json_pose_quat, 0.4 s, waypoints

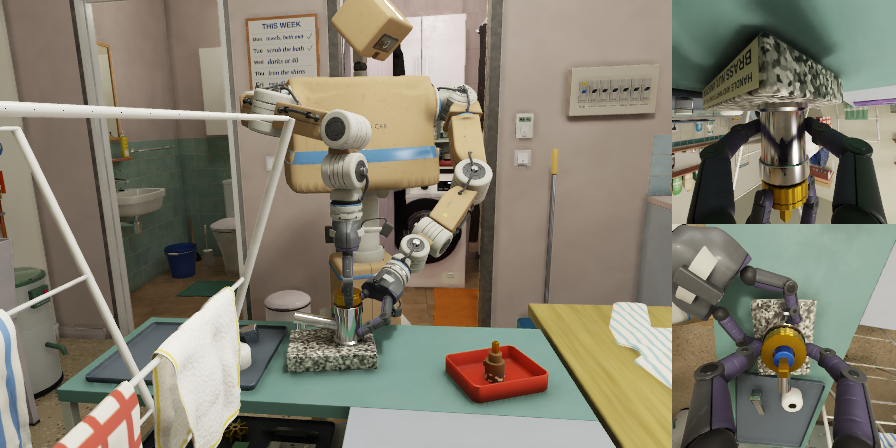R 481 -152 131, 0 0 -100, 97 -23 0, 45, tips 0 -31 146, 0 30 146. L 478 -150 60, 52 -74 -42, 82 58 0, 44, tips 0 29 145, 0 -31 146. Base. Camera 1307 -333 448, -96 19 -21, 20 98 -3
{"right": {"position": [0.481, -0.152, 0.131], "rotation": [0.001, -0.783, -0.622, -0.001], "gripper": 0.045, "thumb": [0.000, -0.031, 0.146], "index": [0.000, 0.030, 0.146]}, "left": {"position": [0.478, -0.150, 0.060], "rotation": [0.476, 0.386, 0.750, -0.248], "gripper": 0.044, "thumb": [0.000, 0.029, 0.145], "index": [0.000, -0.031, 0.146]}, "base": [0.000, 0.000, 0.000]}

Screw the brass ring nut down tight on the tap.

{"right": {"position": [0.481, -0.154, 0.158], "rotation": [0.002, -0.758, -0.653, -0.001], "gripper": 0.064, "thumb": [0.000, -0.041, 0.146], "index": [0.000, 0.040, 0.146]}, "left": {"position": [0.480, -0.147, 0.057], "rotation": [0.475, 0.381, 0.755, -0.241], "gripper": 0.029, "thumb": [0.000, -0.003, 0.132], "index": [0.000, 0.015, 0.124]}}
